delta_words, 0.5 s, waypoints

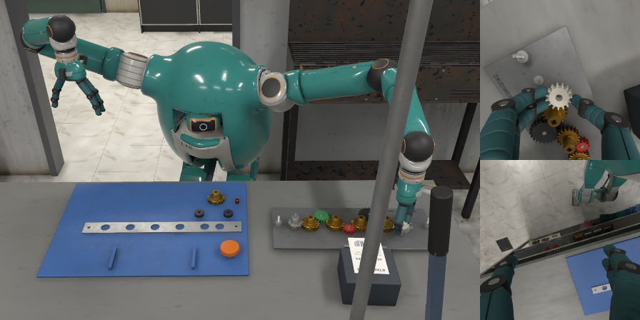R -482 692 1299, 0 100 0, 97 0 -25, 126, tips 0 -75 146, 12 74 147, -12 74 147. L 413 852 960, 1 100 -1, -47 0 -88, 32, tips 0 25 145, 12 -26 146, -12 -24 147. Base. Camera 902, 0 56 83, 100 0 0

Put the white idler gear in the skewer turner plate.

R left 1 tipaway 0i500500500m500500500 L up 1 away 2 tipaway 1 cw 33 tipright 1 close 15t500491497i500509498m500504499 B500500500
